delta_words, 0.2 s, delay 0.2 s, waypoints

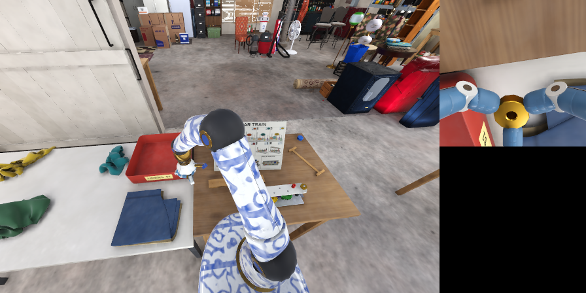R -162 687 410, -1 100 1, -54 1 -84, 25, tips 0 -21 132, 17 9 132, -18 10 132. Base. Camera 778, 0 73 68, 100 0 0

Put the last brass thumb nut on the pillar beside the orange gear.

R left 9 up 14 near 60 tipnear 1 ccw 12 tipright 1 close 14t500505497i492496496m509495495 B500500500
